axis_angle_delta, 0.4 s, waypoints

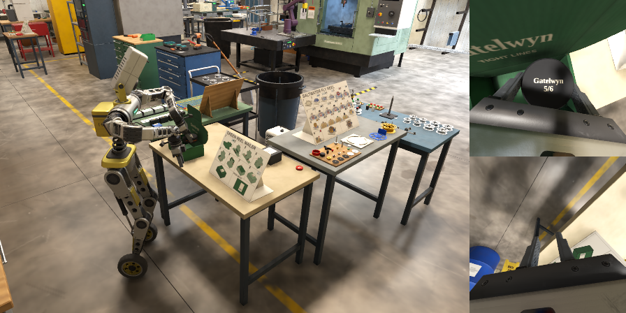R 399 -223 177, 17 0 -99, 0 100 0, 32. L 402 219 132, 47 6 -88, 14 -99 1, 90. Base. Camera 688 -1860 1120, 1 88 -48, 100 -1 0

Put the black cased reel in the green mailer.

right position: 0.0 0.0 0.0
left position: -0.1 0.2 -4.3; rotation: 0.83 0.27 0.49 0.1; gripper: 8.6
base: 0.0 0.0 0.0
